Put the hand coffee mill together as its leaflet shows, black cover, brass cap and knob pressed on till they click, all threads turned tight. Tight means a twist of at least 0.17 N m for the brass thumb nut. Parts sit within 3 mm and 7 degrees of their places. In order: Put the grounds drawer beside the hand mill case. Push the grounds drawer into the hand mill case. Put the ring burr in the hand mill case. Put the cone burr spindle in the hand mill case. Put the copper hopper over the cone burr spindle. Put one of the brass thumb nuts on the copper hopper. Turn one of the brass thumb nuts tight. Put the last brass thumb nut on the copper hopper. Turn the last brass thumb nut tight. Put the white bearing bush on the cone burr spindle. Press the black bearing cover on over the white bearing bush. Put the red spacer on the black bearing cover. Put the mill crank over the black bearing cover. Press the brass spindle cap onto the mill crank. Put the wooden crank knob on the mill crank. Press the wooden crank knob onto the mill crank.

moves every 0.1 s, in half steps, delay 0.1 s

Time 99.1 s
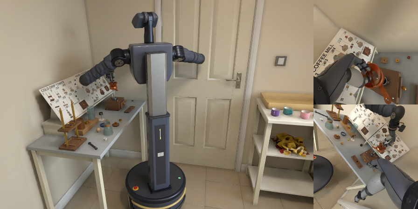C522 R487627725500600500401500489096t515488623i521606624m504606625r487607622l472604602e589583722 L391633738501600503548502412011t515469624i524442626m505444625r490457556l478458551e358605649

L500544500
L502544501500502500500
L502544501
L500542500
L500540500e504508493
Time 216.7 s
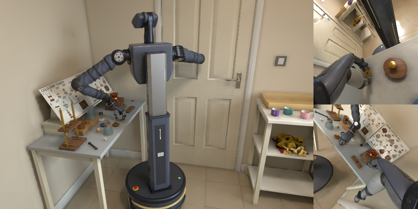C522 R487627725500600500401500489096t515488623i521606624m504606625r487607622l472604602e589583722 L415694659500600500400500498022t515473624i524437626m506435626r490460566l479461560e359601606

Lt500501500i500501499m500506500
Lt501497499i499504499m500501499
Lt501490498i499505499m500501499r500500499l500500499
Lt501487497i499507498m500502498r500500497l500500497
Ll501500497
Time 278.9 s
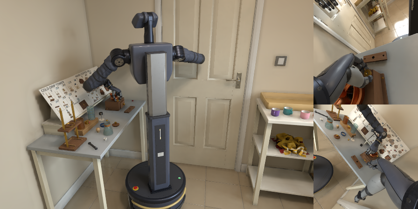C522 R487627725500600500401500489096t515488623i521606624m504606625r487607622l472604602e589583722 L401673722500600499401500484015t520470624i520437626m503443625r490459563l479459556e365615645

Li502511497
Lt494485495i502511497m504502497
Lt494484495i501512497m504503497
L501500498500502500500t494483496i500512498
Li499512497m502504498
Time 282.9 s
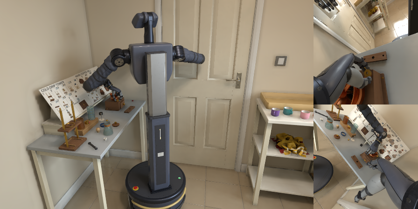C522 R487626725500600500401500489096t515488623i521606624m504606625r487607622l472604602e589583722 L401672721500600499401500484021t515472624i524436625m506436625r490459566l479461559e365615645

Lt500501500m500504500
Lt500496499i499502499m500501500
Lt502479493i498509496m499508496r500500498l500500499
Lt504464485i497516493m499514492r500500497l501500497
Lt505458479i497520491m499518490
Lt505460480i497520492r500500497l501499498
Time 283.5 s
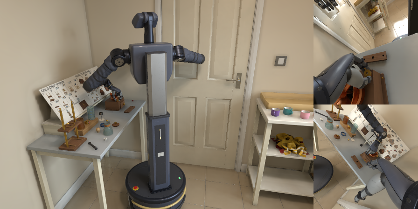C522 R487627725500600500401500489096t515488623i521606624m504606625r487607622l472604602e589583722 L401673721500600499401500485015t515469624i524439625m506440624r490459565l479461558e365615645

Lr499500497l500500498
Lm500516492l500500498
Lr500500497l500500498
hold
Lr500499497l500499498
hold
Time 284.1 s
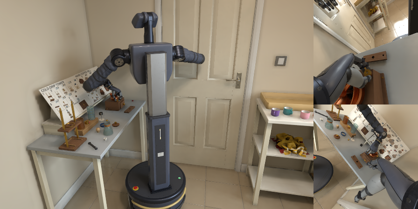C522 R487627725500600500401500489096t515488623i521606624m504606625r487607622l472604602e589583722 L401673722500600499401500484013t516468624i526439625m506440624r490460559l479460554e365615645

hold
Lr500499498l500499498
hold
hold
Lr500499499
hold
hold
L500500500
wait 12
L501500498500504500500
L501500498500508500500
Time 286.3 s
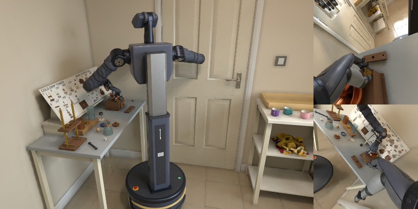C522 R487627725500600500401500489096t515488623i521606624m504606625r487607622l472604602e589583722 L401673722500600499401500484013t516468624i526439625m506440624r490457556l478458551e365615645

L503500499500508500500
L503500499500508500500
L501500498500508500500
L501500498500508500500
L501500498500506500500
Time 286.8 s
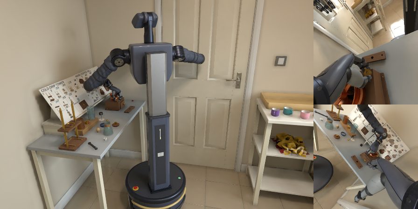C522 R487627725500600500401500489096t515488623i521606624m504606625r487607622l472604602e589583722 L401673722500600499400500491013t517468624i526439625m506440624r490457556l478458551e365615647

L501500498500504500500
L501500498500504500500
hold
L501500498500504500500
hold
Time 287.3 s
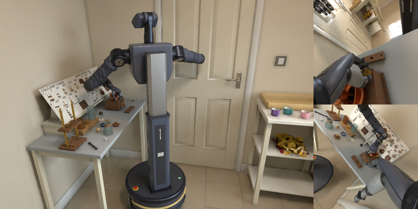C522 R487627725500600500401500489096t515488623i521606624m504606625r487607622l472604602e589583722 L401673722500600499400500494013t518468624i526439625m506441624r490457556l478458551e366615648

L501500498500504500500
hold
L501500498500504500500
hold
L501500498500504500500t501461480
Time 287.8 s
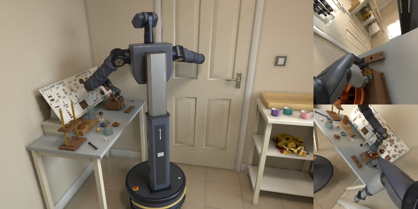C522 R487627725500600500401500489096t515488623i521606624m504606625r487607622l472604602e589583722 L401673722501600499400500497013t518468624i526438625m506441624r490457556l478458551e366615648

hold
L501500498500504500500
hold
L501500498500504500500
L500500500500500500500t500461480
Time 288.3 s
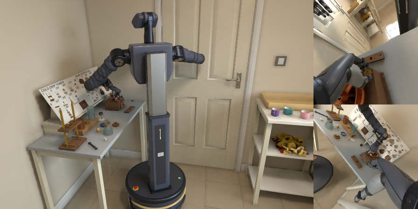C522 R487627725500600500401500489096t515488623i521606624m504606625r487607622l472604602e589583722 L401673722501600499400501499013t518468624i526438625m506441624r490457556l478458551e366615649

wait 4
Lt500467484i495517493m499513494
Lt499485495i498507498m500506498
Lt500501500i501500500m500499500
Lt500502500i501499500m501498500
Lt500503500i500497500m500497500
